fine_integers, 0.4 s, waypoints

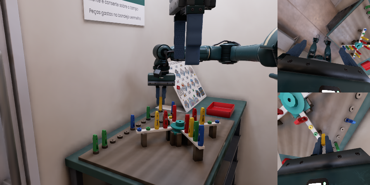R 414 -469 134, 1 -1 -100, 100 -3 1, 11. L 416 34 362, 0 0 -100, 0 -100 0, 110. Base. Camera 492 433 387, 2 -97 -23, -100 -1 -1
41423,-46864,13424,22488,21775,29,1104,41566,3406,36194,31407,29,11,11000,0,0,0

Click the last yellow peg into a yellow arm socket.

37354,-43080,14080,19259,24868,-6,4,41564,3404,36194,31407,28,26,11000,-4,-4,0
